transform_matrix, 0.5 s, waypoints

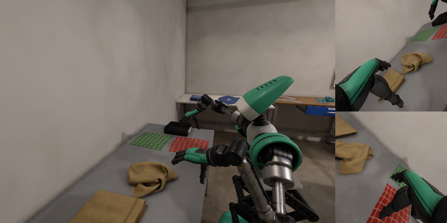R 478 -127 248, 0 0 -100, 100 0 0, 96, tips 15 -12 123, 21 106 124, 4 106 125, -13 107 122, -28 104 102. L 437 398 283, 30 -17 -94, -81 47 -34, 96, tips 15 12 123, 21 -106 124, 4 -106 125, -12 -107 122, -28 -104 102. Base. Camera 404 946 681, 20 -94 -29, -98 -20 -1
right matrix: 0.000 1.000 0.003 0.478 1.000 0.000 0.002 -0.127 0.002 0.003 -1.000 0.248; gripper: 0.096; thumb: 0.015 -0.012 0.123; index: 0.021 0.106 0.124; middle: 0.004 0.106 0.125; ring: -0.013 0.107 0.122; little: -0.028 0.104 0.102
left matrix: -0.501 -0.812 0.299 0.437 -0.866 0.471 -0.171 0.398 -0.002 -0.344 -0.939 0.283; gripper: 0.096; thumb: 0.015 0.012 0.123; index: 0.021 -0.106 0.124; middle: 0.004 -0.106 0.125; ring: -0.012 -0.107 0.122; little: -0.028 -0.104 0.102
base: 0.000 0.000 0.000

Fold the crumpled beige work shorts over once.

right matrix: 0.000 1.000 -0.001 0.481 1.000 0.000 0.000 -0.125 0.000 -0.001 -1.000 0.246
left matrix: -0.501 -0.812 0.299 0.440 -0.865 0.471 -0.171 0.399 -0.002 -0.344 -0.939 0.281
base: 0.073 0.030 0.000
